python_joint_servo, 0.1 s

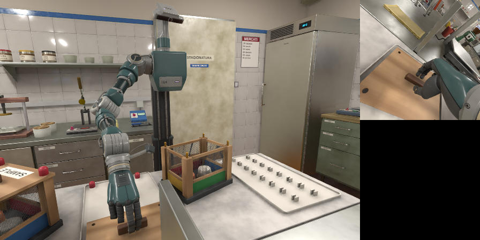R joints 41 32 -41 55 44 -39 5, 694 -272 36, 6 1 -100, 99 10 6, 27, tips 15 26 124, 24 68 126, 6 68 125, -10 40 66, -21 39 60. Torso joints 890. Base. Camera 1166 -285 406, -93 31 -19, 32 95 -2
arm.servo_j([0.718, 0.553, -0.722, 0.960, 0.776, -0.683, 0.094])
arm.gripper.move(0.027)
arm.move_thumb(0.015, 0.026, 0.124)
arm.move_index(0.024, 0.068, 0.126)
arm.move_middle(0.006, 0.068, 0.125)
arm.move_ring(-0.010, 0.040, 0.066)
arm.move_little(-0.021, 0.039, 0.060)
torso.move(0.890)
base.move(0.000, 0.000, 0.000)

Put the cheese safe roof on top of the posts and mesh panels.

arm.servo_j([0.717, 0.544, -0.723, 0.938, 0.778, -0.667, 0.083])
arm.gripper.move(0.026)
arm.move_ring(-0.010, 0.040, 0.065)
